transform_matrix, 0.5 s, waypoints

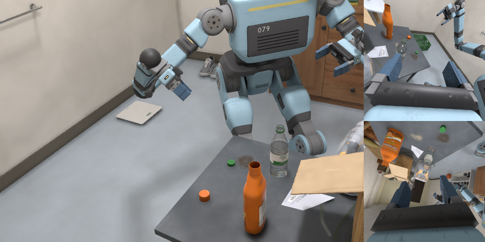R 492 -509 330, 43 57 -70, -90 22 -37, 66. L 532 10 363, 11 -96 -26, -94 -18 28, 94. Camera 1666 -702 979, -83 12 -54, 21 97 -11
right matrix: 0.055 -0.901 0.431 0.492 -0.795 0.221 0.565 -0.509 -0.605 -0.373 -0.703 0.330; gripper: 0.066
left matrix: 0.311 -0.944 0.108 0.532 -0.215 -0.180 -0.960 0.010 0.926 0.276 -0.259 0.363; gripper: 0.094

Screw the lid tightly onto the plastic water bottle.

right matrix: 0.587 -0.740 0.329 0.524 -0.809 -0.525 0.264 -0.453 -0.023 -0.421 -0.907 0.228; gripper: 0.061
left matrix: 0.233 -0.965 0.123 0.571 -0.186 -0.168 -0.968 -0.049 0.955 0.202 -0.219 0.257
